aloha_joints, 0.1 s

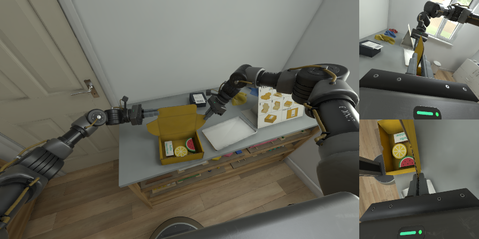R joints 93 40 -110 76 -52 31 -138, 605 -261 999, -1 51 -86, 100 3 0, 3. L joints 57 24 -60 69 -38 42 50, 613 5 1082, -2 -100 0, -99 2 12, 12. Torso joints 822. Base. Head -11 46. Camera 129 -17 1519, 68 -13 -72, -19 -98 0
[1.002, 0.417, -1.049, 1.200, -0.671, 0.742, 0.868, 0.11, 1.630, 0.693, -1.926, 1.330, -0.916, 0.541, -2.401, 0.03, 0.822, 0.000, 0.000, 0.000, -0.195, 0.807]

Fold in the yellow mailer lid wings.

[1.002, 0.415, -1.049, 1.199, -0.670, 0.739, 0.868, 0.00, 1.626, 0.693, -1.925, 1.332, -0.912, 0.537, -2.400, 0.00, 0.822, 0.000, 0.000, 0.000, -0.195, 0.807]
